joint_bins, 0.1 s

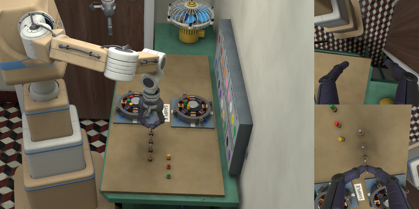R joints 96 45 -121 98 -63 0 -10, 378 -349 925, -1 0 -100, -88 47 1, 1, tips 0 -10 143, 0 8 142. L joints 104 39 -117 117 -69 1 69, 342 271 987, 0 0 -100, 12 99 0, 89, tips 0 53 146, 0 -52 147. Torso joints 605. Base. Camera 61 -1450 2049, 22 72 -66, 96 -27 3

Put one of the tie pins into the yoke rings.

123 127 127 123 131 126 128 20 128 117 132 128 143 134 128 128 128 128 128 128 128 180 128 128 128 128 128 128 128 128 128 128
